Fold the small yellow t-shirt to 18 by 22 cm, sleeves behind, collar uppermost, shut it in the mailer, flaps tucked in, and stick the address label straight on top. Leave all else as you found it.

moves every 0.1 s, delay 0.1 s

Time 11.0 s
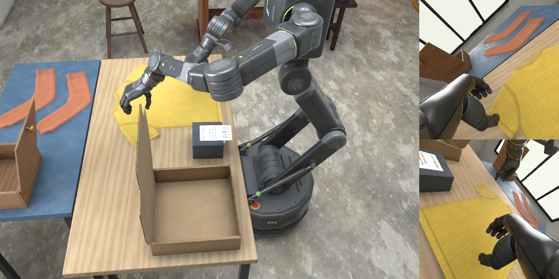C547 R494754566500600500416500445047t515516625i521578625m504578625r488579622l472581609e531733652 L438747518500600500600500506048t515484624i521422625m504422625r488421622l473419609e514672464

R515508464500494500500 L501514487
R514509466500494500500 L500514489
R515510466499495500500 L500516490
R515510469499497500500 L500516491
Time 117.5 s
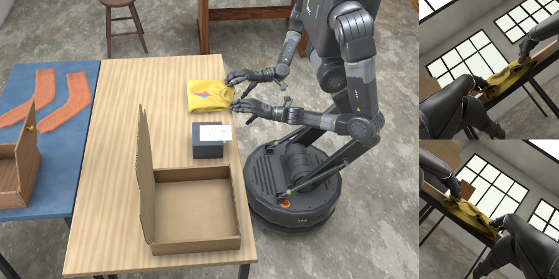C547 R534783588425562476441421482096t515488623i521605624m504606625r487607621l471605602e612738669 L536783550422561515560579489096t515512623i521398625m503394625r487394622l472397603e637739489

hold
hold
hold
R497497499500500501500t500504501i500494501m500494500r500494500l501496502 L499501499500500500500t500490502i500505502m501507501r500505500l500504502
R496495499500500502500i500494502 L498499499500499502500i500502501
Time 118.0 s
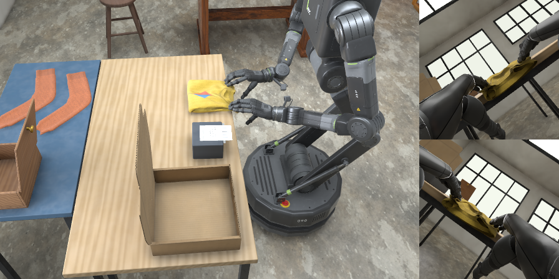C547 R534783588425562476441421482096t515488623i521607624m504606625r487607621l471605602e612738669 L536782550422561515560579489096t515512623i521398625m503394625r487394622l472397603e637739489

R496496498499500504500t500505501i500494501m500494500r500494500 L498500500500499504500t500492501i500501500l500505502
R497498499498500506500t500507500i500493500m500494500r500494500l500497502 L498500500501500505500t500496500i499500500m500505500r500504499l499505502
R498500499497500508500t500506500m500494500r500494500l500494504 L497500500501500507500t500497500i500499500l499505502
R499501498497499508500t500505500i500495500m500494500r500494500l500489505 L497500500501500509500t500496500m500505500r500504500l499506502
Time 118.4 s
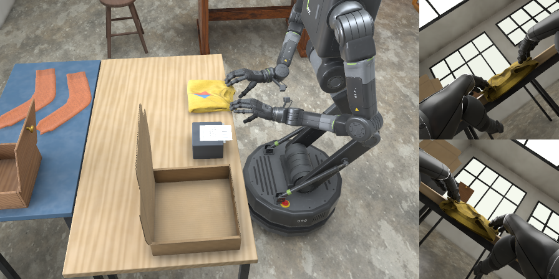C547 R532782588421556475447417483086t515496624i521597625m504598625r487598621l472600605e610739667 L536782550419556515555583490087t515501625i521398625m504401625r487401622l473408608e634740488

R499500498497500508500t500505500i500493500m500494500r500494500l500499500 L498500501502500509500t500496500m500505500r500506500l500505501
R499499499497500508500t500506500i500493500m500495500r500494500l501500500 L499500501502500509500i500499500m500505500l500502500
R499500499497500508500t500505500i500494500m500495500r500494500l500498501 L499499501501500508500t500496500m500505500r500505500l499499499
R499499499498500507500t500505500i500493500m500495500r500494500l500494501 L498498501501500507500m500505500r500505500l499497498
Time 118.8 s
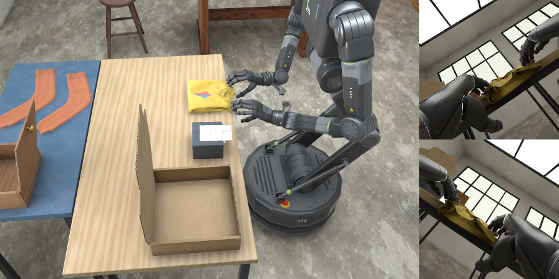C547 R532781587415545473457411486073t515503624i521590625m504591625r488590621l473593608e608740664 L535782550412545516544590492081t515497625i521398625m504406625r487407621l474418611e629741490

R498498499499500505500t500505500i500494500m500495500r500494500l500495501 L498498501501500505500t500496500m500505500r500505500l499496498
R498497499499500503500t500505500i500494500m500495500r500494500l500495500 L498498501501500503500t500497500m500505500r500505500
R498497499499500502500t500505500i500494500m500495500r500495500l499495500 L498497501500500502500t500497500m500505500r500505500l499492498
R499497499t500505500i500494500m500495500r500495500l500495500 L498496500t500497500m500505500r500505500
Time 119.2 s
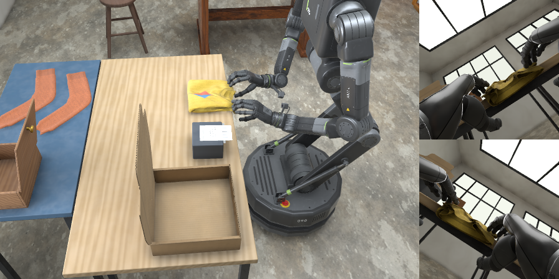C547 R532780587412539472463408488062t515508624i521583625m504586625r488584621l473586609e607741663 L535781550409539516538592493074t515493625i521398625m504412625r487412621l473417611e628742491

R498497499t500505500i500495500m500495500r500495500l500495500 L498496500t500497500m500505500r500505500
R498496500t500504500i500495500m500495500r500495500l500495500 L498497500t500497500m500505500r500505500
R498496500t500504500i500496500m500495500r500495500l500495500 L498497500t500497500m500505500r500505500
R498496500t500504500i500496500m500495500r500495500l500495500 L498496500t500497500m500505500r500505500
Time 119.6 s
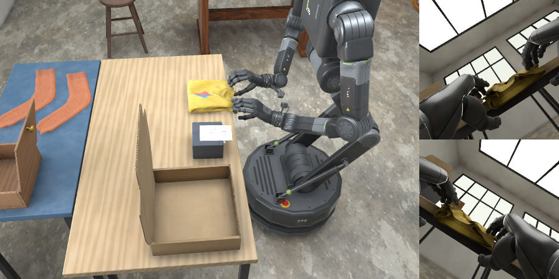C547 R531779587412538472464407489048t515514624i521575625m504579625r488577621l473578609e606740663 L534779551409538516537593493067t515490625i521398625m504418625r487420621l472410609e628742490

R498497499t500504500i500496500m500495500r500496500l500495500 L498496500t500497500m500505500r500505500
R498496499t500504500i500496500m500495500r500496500l500495500 L498496500t500497500m500505500r500505500
R498496500t500504500i500496500m500495500r500496500l500495500 L498496500t500497500m500505500r500505500
R498496500t500504500i500496500m500495500r500496500l500495500 L498496500t500497500m500505500r500505500
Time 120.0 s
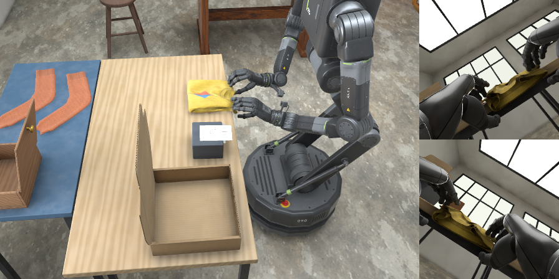C547 R531777586412538472464407489038t515519624i521570625m504573625r488571621l472572609e606740664 L533778551409538516537593493060t515486625i521398625m504424625r487426621l472410609e628741490

R498497500t500504500i500496500m500495500r500496500l500495500 L498497500t500497500m500505500r500505500
R498496499t500505500i500496500m500495500r500496500l500495500 L498497500t500497500m500505500r500505500
R498496499t500505500i500496500m500495500r500496500l500495500 L498496500t500497500m500505500r500505500
R498496499t500505500i500496500m500495500r500496500l500495500 L498496500t500497500m500506500r500505500
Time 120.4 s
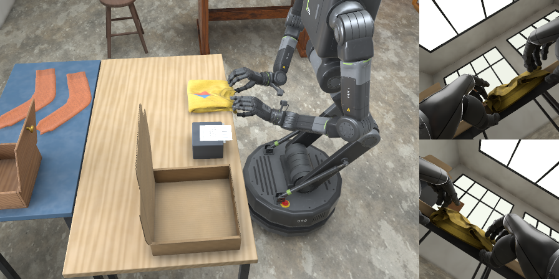C547 R530776586412538472464407489027t515524624i521565625m504567625r488566621l472565609e606740664 L533776551409538516537593493054t515483625i521398625m504431626r487432621l472410609e628741489

R498497500t500505500i500496500m500495500r500496500l500495500 L498497500t500497500m500506500r500505500e503500502
R498497500t500505500i500496500m500495500r500496500l500495500 L498497500t500497500m500506500r500505500
R498497500t500505500i500496500m500495500r500496500l500495500 L498496500t500496500m500506500r500505500
R498497499t500505500i500496500m500495500r500496500l500495500 L498496500t500496500m500506500r500505500
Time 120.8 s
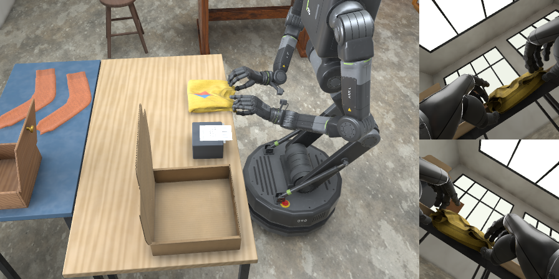C547 R530775586412538472464407488017t515529624i521561625m504561625r488562621l472560609e606740665 L532775551409538516537593493048t515480625i521398625m504437626r488438622l472410609e629741490

R498496499t500505500i500496500m500495500r500496500l500495500 L498497500t500496500m500506500r500505500
R498496499t499505500i500495500m500495500r500496500l500495500 L498497501t500496500m500506500r500505500
R498497500t499505500i500495500m500494500r500496500l501494500 L498497500t500496499m500506499r500505500
R498498500t500506500i500494500m500494500r500496500 L498497500t500495499m500506499r500505500
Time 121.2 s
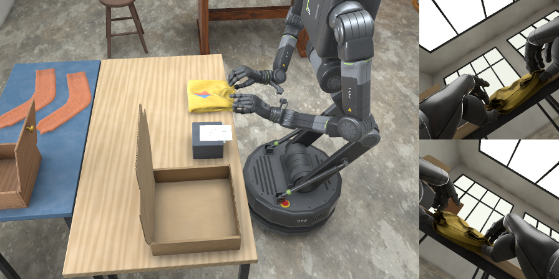C547 R529773586412538472464407489006t515534625i521556626m504555626r488556621l472553609e606740665 L532774551409538516537593493039t515475625i521398625m504445626r488444622l472410609e629741489

Rt500507499i500493499m500493499r500496500 Lt500496500m500506500r500505500
R499499500t500508500i500493499m500493499r500495500 Lm500505500r500505500
Rt501511497m500496498r500494500 Lt500498500m500504499r500505500
Rt503527489i498486494m501491495 Lt500497500m500503499
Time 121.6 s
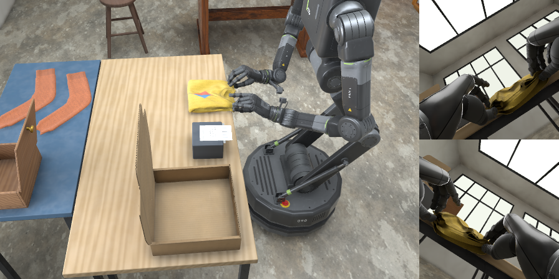C547 R529773586412538472464407489002t515535626i522553626m504551627r488550622l473549609e606739665 L532773551409538516537593493031t515471625i521398625m504451626r488451622l472410609e629741489

Rt505541480i497478490m502486493 Lt499496500
Rt506545476i497475488m502485492
Lt500496500
Lt500496500
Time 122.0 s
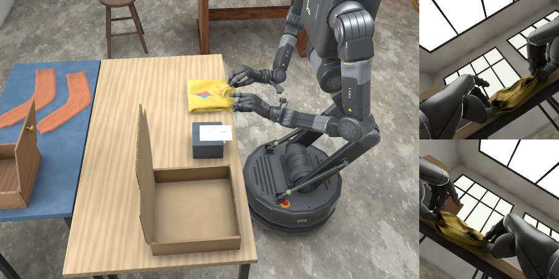C547 R529773586412538472464407489000t514537626i522552626m501551627r488547621l473549609e606739665 L532773551409538516537593493027t515467625i521398625m504453625r488453622l472410609e629741489

Lt500495500
Lt500495500
Lt500495500
Lt500494500
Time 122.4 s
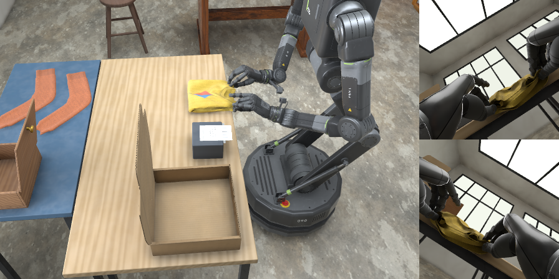C547 R529773586412538472464407488000t514537626i522552626m501551627r488547621l473549609e606739665 L532773551409538516537593493024t515464625i521398625m504453626r488453622l472410609e629741489

Lt500493499
Lt499491499
hold
hold
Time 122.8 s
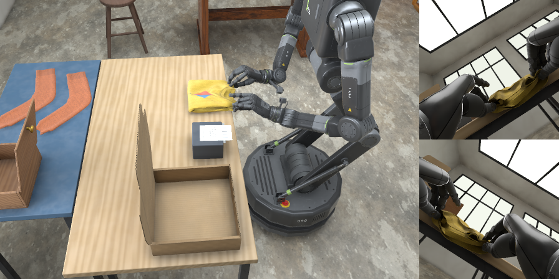C547 R529773586412538472464407488000t514537626i522552626m501551627r488547621l473549609e606739665 L532773551409538516537593493018t516458625i521398625m504452626r488453622l472410609e629741489

Lt499494498i500502501m500503499r499487501
Lt501480491i500511502m501507496r500479500
Lt503467483i499519503m501510494l500501500
Lt504466480i499521502m501510494l501502501
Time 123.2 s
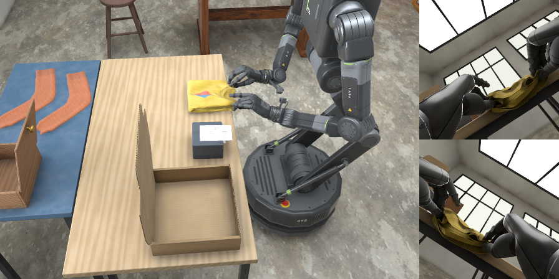C547 R529773586412538472464407488000t514537626i522552626m501551627r488547621l473549609e606739665 L532773551409538516537593493000t517445621i521406627m505455624r487438622l472410609e629741489

Lt502480487
Lt500490493l500502501
Li500510500r500501500
Ll500501500
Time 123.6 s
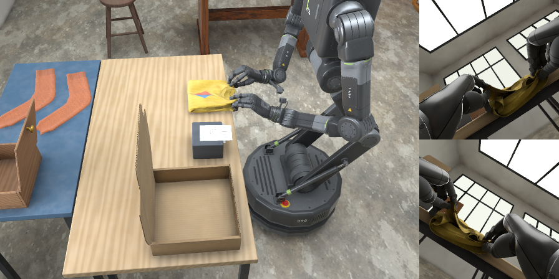C547 R529773586412538472464407488000t514537626i522552626m501551627r488547621l473549609e606739665 L532773551409538516537593493000t519430614i520414628m505463620r488433622l472412610e629741489

Ll500499500
hold
hold
hold
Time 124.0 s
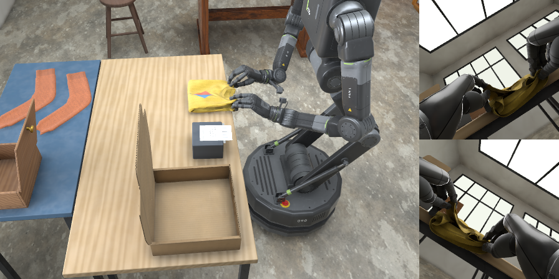C547 R529773586412538472464407488000t514537626i522552626m501551627r488547621l473549609e606739665 L532773551409538516537593493000t519429614i520414628m505463620r488434622l472413610e629741489

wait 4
Lt500494496i500509500m500498501r500499500
Lt498517507i500504499m499484505r500491501l500497499
Lt496550512i500498498m498461507r500487501l500496499
Lt495563511i500494498m499455505r500482500l500495498
Lt498548504m500467501l500497499
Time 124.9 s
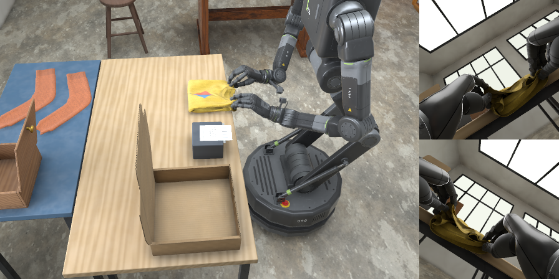C547 R529773586412538472464407488000t514537626i522552626m501551627r488547621l473549609e606739665 L532773551409538516537593493018t516459624i521415627m504436626r488423623l472410609e629741489

Lt500526499m501483499r500489499
Li500499499m500488498
Lm500490498
hold
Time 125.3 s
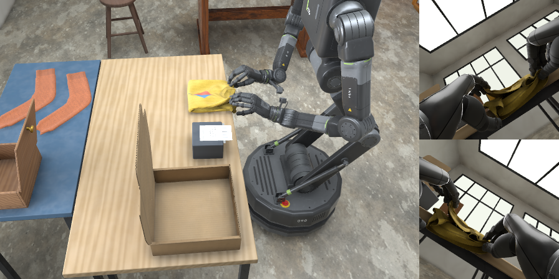C547 R529773586412538472464407488000t514537626i522552626m501551627r488547621l473549609e606739665 L532773551409538516537593493071t515496625i521409625m504410625r488410622l472408608e629741489

Li500501500
hold
Lm501500501
L500499500m501501501
L502498500m501502501
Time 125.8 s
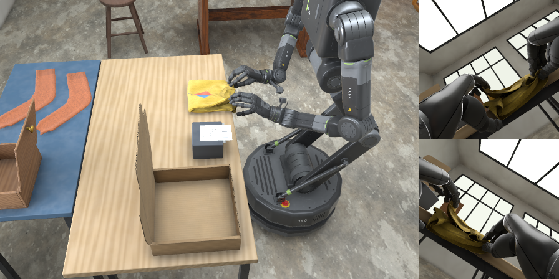C547 R529773586412538472464407488000t514537626i522552626m501551627r488547621l473549609e606739665 L532773551409538516537593493074t515496625i521410625m504405625r488409622l472408608e629741489

L505497499i500501501m500503501
L508496499
L509496499m500503500
L510497499
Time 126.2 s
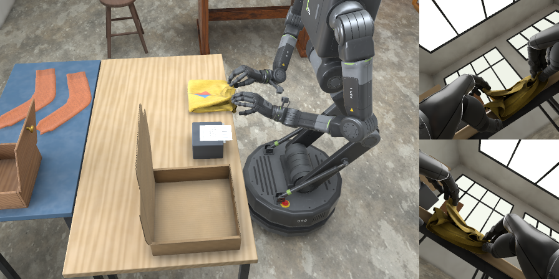C547 R529773586412538472464407488000t514537626i522552626m501551627r488547621l473549609e606739665 L535772551409538516537592493072t515497625i521411626m504408626r488409622l472408608e632740488

L511498498m500502500
L511500498501500502500i499499500m500502500
L511502498501500504500
L512503499501500506500
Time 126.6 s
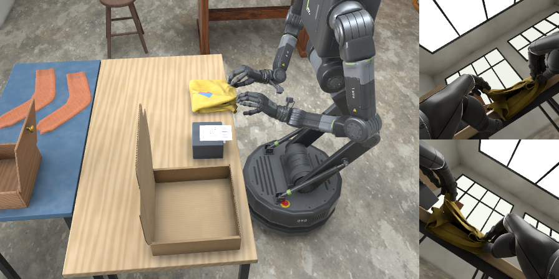C547 R529773586412538472464407488000t514537626i522552626m501551627r488547621l473549609e606739665 L540772550408535516535594494072t515497625i521410626m504410625r488409622l472408608e633739487

L510504499501500506500i500499499
L507505499502501506500
L502506500502501506500
L498508501501500507500m500499500
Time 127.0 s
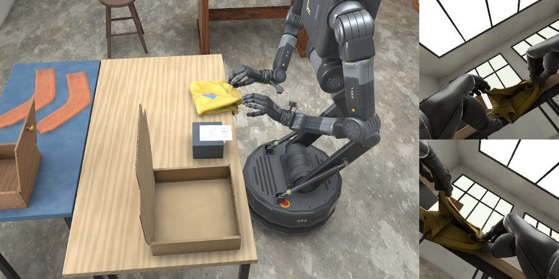C547 R529773586412538472464407488000t514537626i522552626m501551627r488547621l473549609e606739665 L543773549406528518527596495072t515497625i521409625m504411625r488409622l472408608e633740487

L496508502501500506500
L494507502501500506500i500501500
L494505502501500505500
L493503502
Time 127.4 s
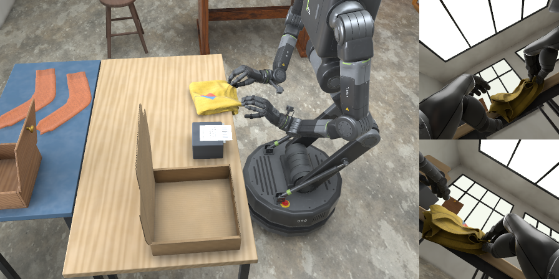C547 R529773586412538472464407488000t514537626i522552626m501551627r488547621l473549609e606739665 L541776550403518518517598497072t515497625i521410625m504410625r488409622l472408608e627743493

L492501502
L491500501
L491500501
L491500502
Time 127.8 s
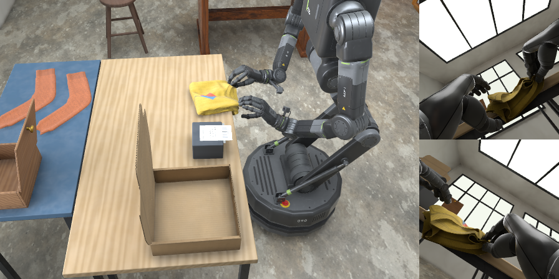C547 R529773586412538472464407488000t514537626i522552626m501551627r488547621l473549609e606739665 L538776551403517518517599497072t515497625i521410625m504410625r488409622l472408608e624743494

L490500502
L489500502
L488500501
L488500501e496502505
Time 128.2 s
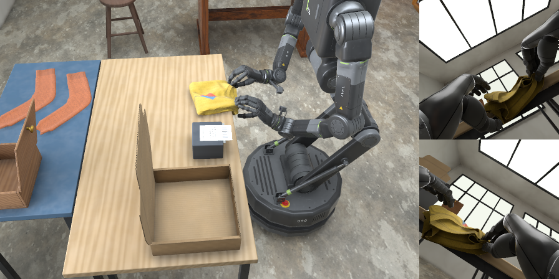C547 R529773586412538472464407488000t514537626i522552626m501551627r488547621l473549609e606739665 L534776552403517518517599497072t515497625i521410625m504410625r488409622l472408608e622744495

L489500501
L491500501
L493499501
hold
